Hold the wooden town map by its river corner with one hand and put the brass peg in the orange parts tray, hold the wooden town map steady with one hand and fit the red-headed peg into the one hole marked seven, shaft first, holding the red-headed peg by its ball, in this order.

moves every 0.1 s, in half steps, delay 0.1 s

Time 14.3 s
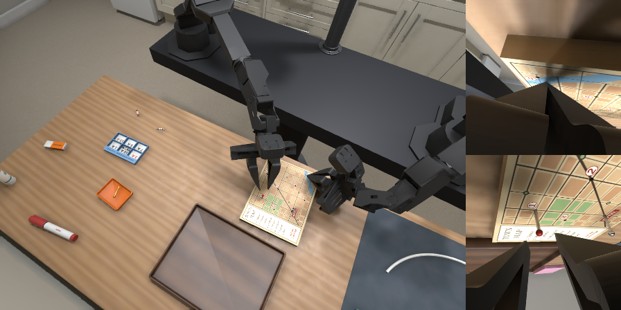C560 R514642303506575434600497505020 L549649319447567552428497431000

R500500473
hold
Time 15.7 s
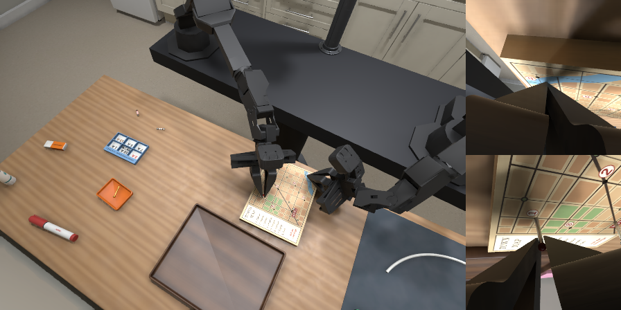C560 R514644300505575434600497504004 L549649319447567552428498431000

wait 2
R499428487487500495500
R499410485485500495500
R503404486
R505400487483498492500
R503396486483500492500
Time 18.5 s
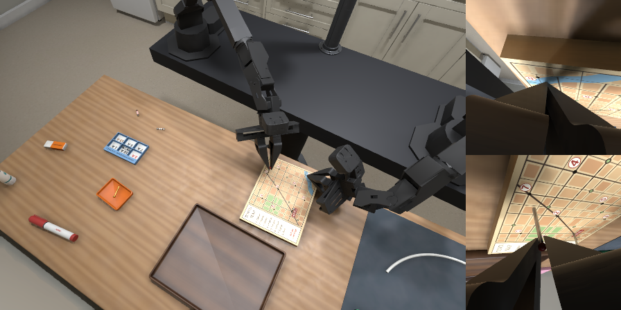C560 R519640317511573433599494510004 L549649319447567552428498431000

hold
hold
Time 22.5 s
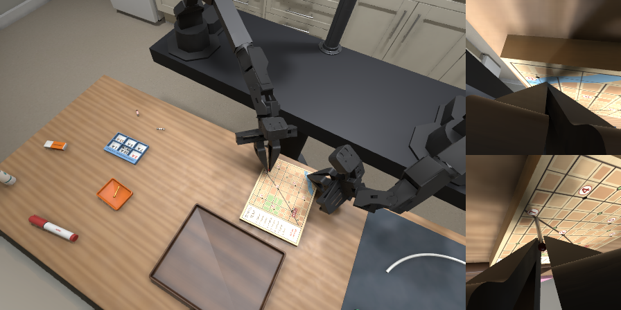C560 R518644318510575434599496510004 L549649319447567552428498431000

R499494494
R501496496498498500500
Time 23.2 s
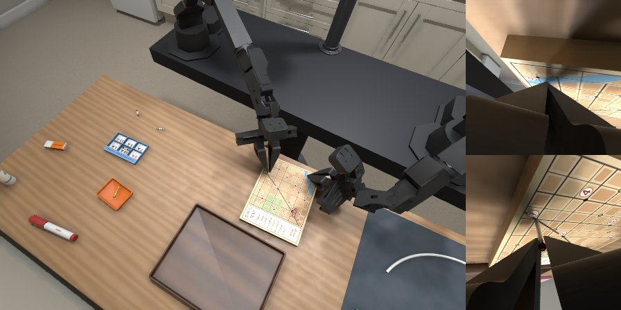C560 R518644318510575434599496511004 L549649319447567552428498431000

R502472492495500497518
R502454492493500496500
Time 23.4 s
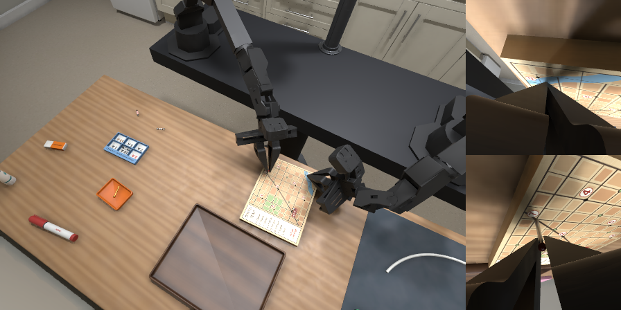C560 R518644318510575434599496511016 L549649319447567552428498431000

R502450490491500496500
hold
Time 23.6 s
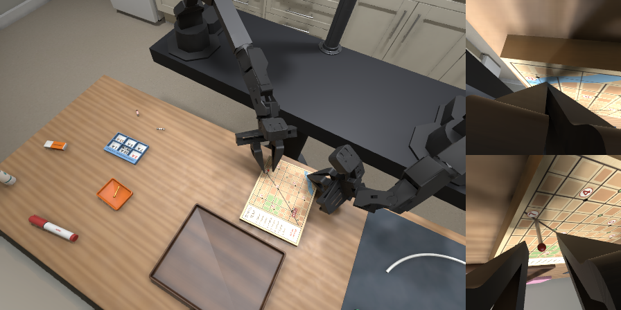C560 R518645318510575435599496511022 L549649319447567552428498431000

hold
hold
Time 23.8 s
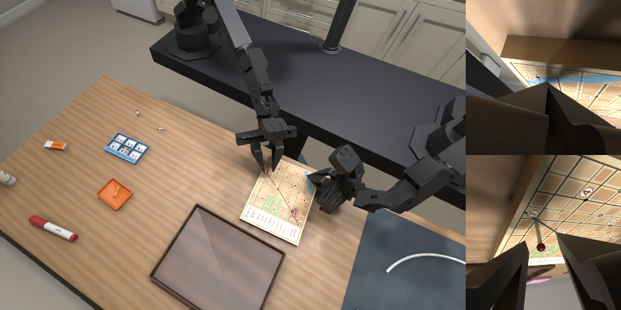C560 R518644317510575434599496511022 L549649319447567552428498431000

hold
R503430497491500496508 L508500500496504499500
R503412503491498496518 L502476498493504503500
R502392511 L497448497494502507500
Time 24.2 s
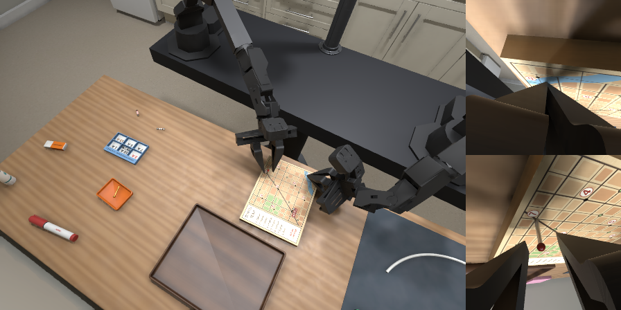C560 R518644318510575434599496511024 L549649319447567552428498431000

R502378517489498495526 L491422496496500509540
R501382525489500495500 L492404490497498512540
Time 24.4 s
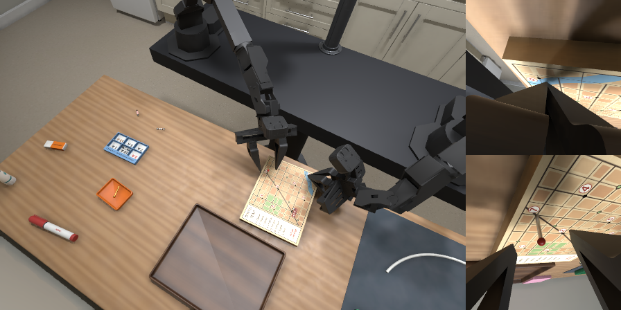C560 R518642318510575435599497512040 L550649319449568552427498432000

R499392533 L501398478497498512540
R495394550491502494500 L522396458496498509527
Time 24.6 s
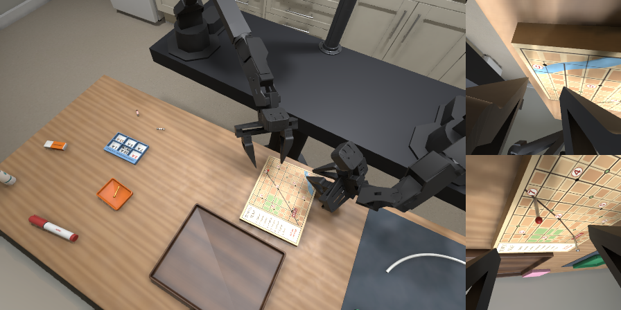C560 R518636321510575434599497512066 L550644319448567552428498431049

R490392563 L540394441
R489394565 L547400437
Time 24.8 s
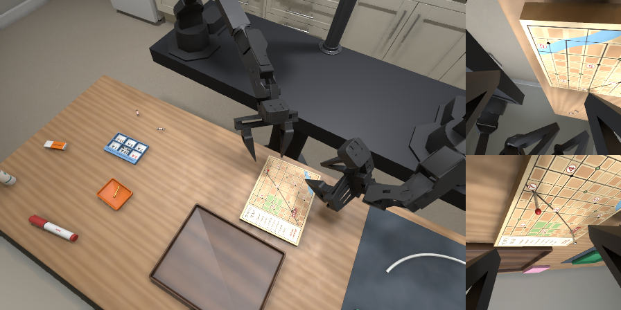C560 R517634323510575434599496511066 L551640318448567553428498431066

R492402556 L544414442
R496420538 L530434458
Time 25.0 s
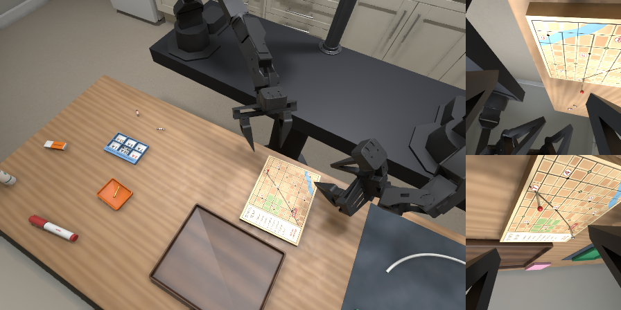C560 R516629329510575434599496511066 L556633312447567552428498431066

R498434520
hold
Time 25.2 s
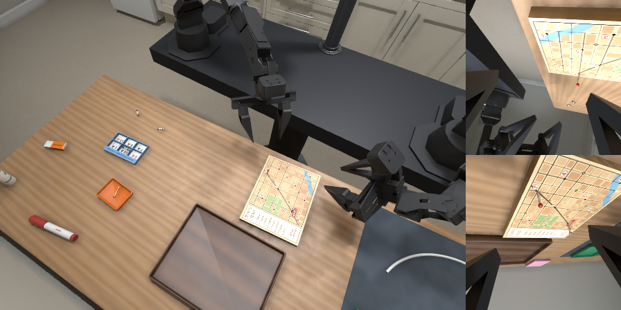C560 R516626332510575434599496511066 L559631309447567552428498431066

hold
hold
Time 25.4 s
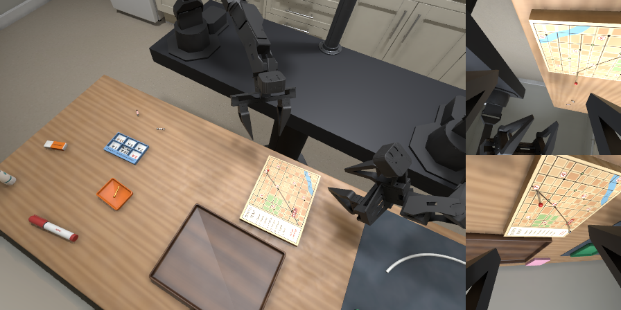C560 R516626333510575434599496511066 L560631309447567552428498431066

hold
hold
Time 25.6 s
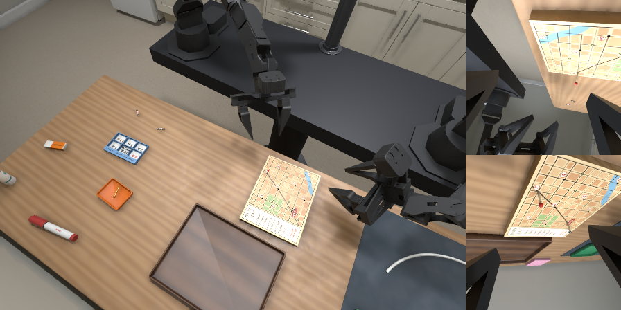C560 R516626333510575434599496511066 L560631309447567552428498431066

hold
hold
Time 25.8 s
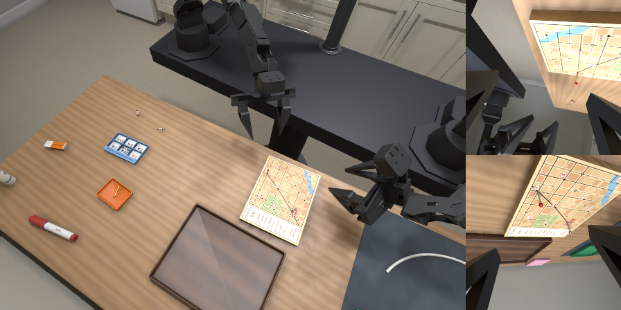C560 R516626333510575434599496511066 L560631309447567552428498431066

hold
hold
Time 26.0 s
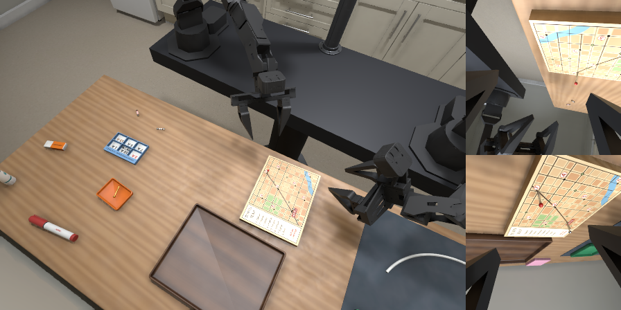C560 R516626333510575434599496511066 L560631309447567552428498431066

hold
hold
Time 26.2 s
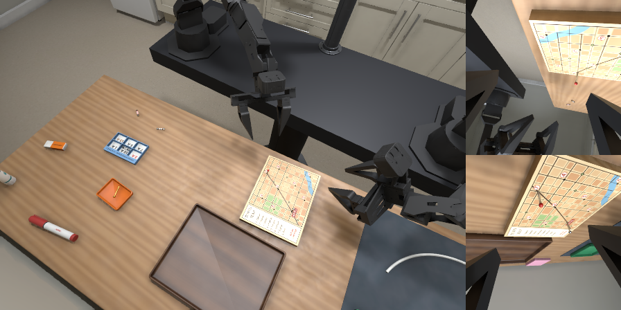C560 R516626333510575434599496511066 L560631309447567552428498431066

done
